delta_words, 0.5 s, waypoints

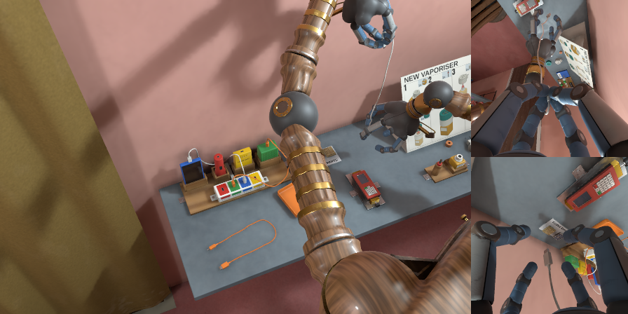R 407 1237 1012, -45 87 21, -85 -35 -38, 82, tips 0 -56 179, 45 0 179, 0 46 179, -47 0 179. L 360 842 1033, 50 87 -4, -56 36 75, 2, tips 0 10 178, 14 1 178, 0 -11 178, -12 1 179. Base. Camera 1425, -5 80 60, 100 6 0

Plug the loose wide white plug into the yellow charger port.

R left 15 up 6 away 5 ccw 4 close 40t500526499i486500499m500485499r517500499 L right 1 away 1 tipaway 0 close 2t500480486i469499478m500531478r532499477 B500500500
